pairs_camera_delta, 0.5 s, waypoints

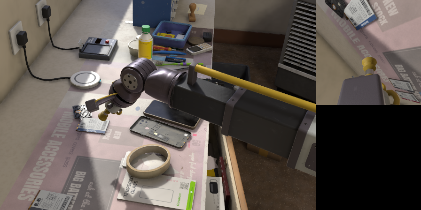R -143 31 1041, -52 50 69, 68 74 -3, 40. Camera 733, 3 -81 -58

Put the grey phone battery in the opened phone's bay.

position x=-39 y=-2 z=+100 rotation rx=-15.3 ry=+15.1 rz=-26.5
